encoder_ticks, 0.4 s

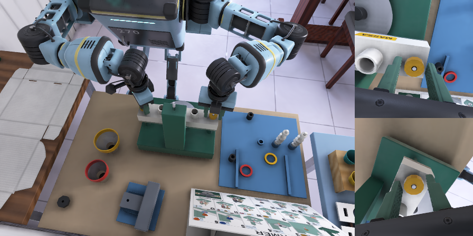R joints 131 -1 -90 85 99 -91 138, 460 87 189, 0 0 -100, -79 -61 0, 39. L joints 124 66 -81 115 95 -99 -136, 461 336 189, 0 0 -100, 8 100 0, 39. Torso joints 325. Base. Camera 887 277 871, -50 -8 -86, -14 99 -1
3543,2039,1023,3010,3174,1018,3616,39,3458,2800,1125,3353,3126,922,502,39,325,0,0,2048

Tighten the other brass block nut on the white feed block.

3533,2038,1034,3007,3163,1007,3449,39,3454,2801,1130,3353,3125,920,660,39,325,0,0,2048
